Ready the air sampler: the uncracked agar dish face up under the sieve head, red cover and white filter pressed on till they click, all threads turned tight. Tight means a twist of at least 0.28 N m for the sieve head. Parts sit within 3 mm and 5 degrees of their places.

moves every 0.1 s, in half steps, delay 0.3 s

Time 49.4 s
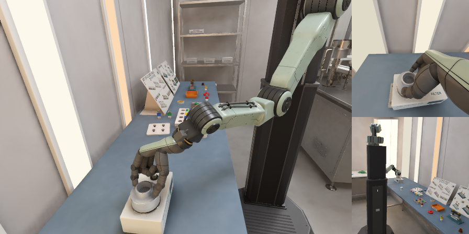C524 R475599348478588457410500544036t520518649i520594650m508552589r486548579e588560410

R495498496524446496500
R497498495530444499500
R498498493533442501500
R499498492535440505500
R501498493535436511500
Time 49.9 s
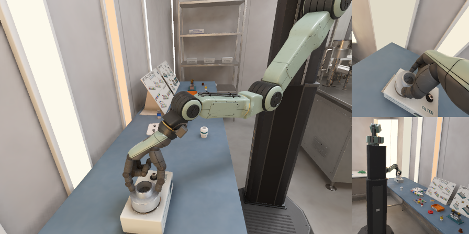C524 R474599348501596474400499493036t520518649i520594650m508552589r486548579e579553411

R504498493536436516500
R506500492532436521500
R508500494529434524500
R508500496525436526500
R508502499520440526500
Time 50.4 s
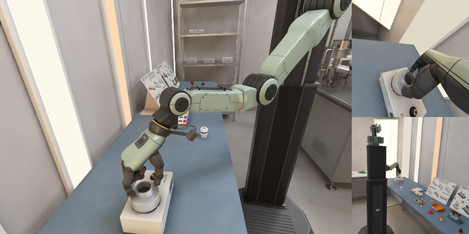C524 R475599347494600507422500437036t520518649i520594650m508552589r486548579e574547408

R509504502517442527500
R506502502512444526500
R506502505508444522500
R505502507503444521500
R504504508500444518500
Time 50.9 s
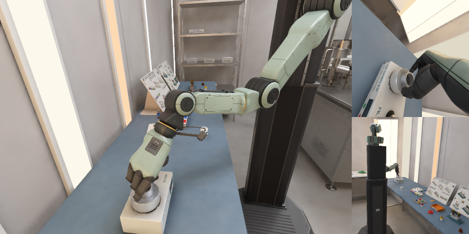C524 R475599347462592512470500405036t520518649i520594650m508552589r486548579e577552411

R501502508500444516500
R499500507498444512500
R499502507499446507500
R498502506499450504500
R496500505499456502500
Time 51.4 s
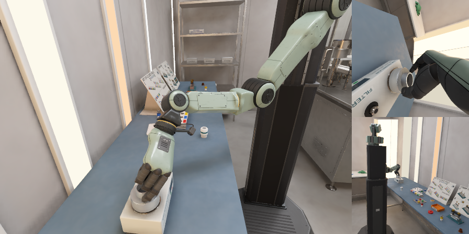C524 R476599348446583487524500403036t520518649i520594650m508552589r486548579e574552417

R498498506498462499500t500503500i500497500
R499498504501470498500t500505500i500495500
R499498504501480498500i500494500
R502500501500490500500t499504500i500494500
Rt499501500i500498500
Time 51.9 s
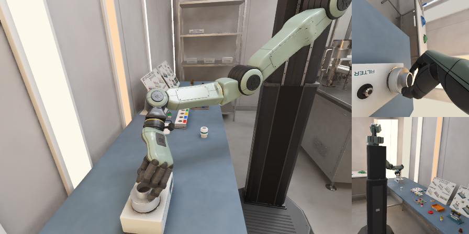C524 R475599348454582466560500420033t520520649i520592650m508552589r486548579e561538417

R501500498t500506499i501494499m500500499r500500499
Rt501512498i502489498m500500496r500500496
Rt501515498i502486497
R501500498500504500500m500500496r500500496
R501500498500512500500t500516497i501485497m500500496r500500497
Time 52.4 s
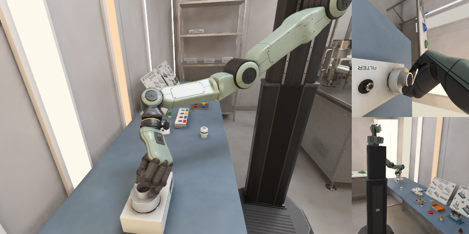C524 R475599348455582464563500422028t520522649i520587650m508552588r486549578e558534417

R503500497501522498500t501516497m500500496r500500497
R502500494501534498500m500500496r500501497
R502500494500542500500
R502498494501546498500m500500496r500501497
R501498493501550496500
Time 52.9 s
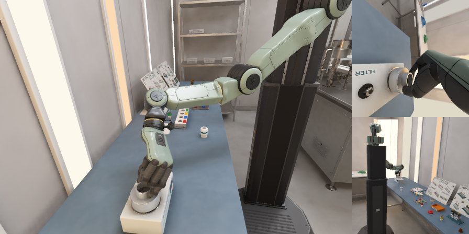C524 R475599348451583473549500413027t519523649i520586650m508553581r486549573e565543418

R501498493501554493500m500501497r500501497
R499498494500556487500
R497498495500554484500
R495496496498554483500m500501499r500501499
R495496496497556479500
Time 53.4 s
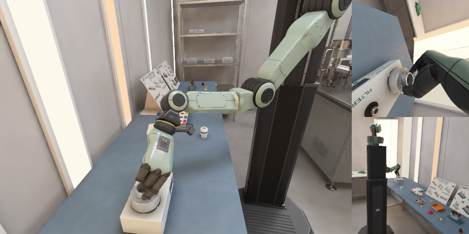C524 R476599347450586499503500400027t519523648i520586650m508553577r486550569e577553415

R494496498492556475500
R494496501489556475500
R493498502485558474500
R493498505479562475500
R495498506475562474500
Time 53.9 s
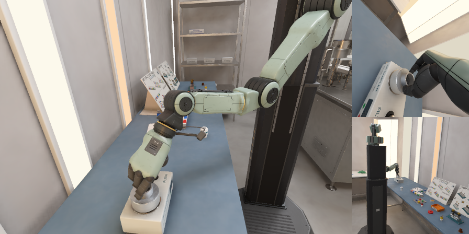C524 R475599347474595515452500412027t519524648i520587650m508554576r486551568e576550409

R495500509471564476500
R497500510467566480500
R500500513464564484500
R503502513465562489500
R505502512467562493500
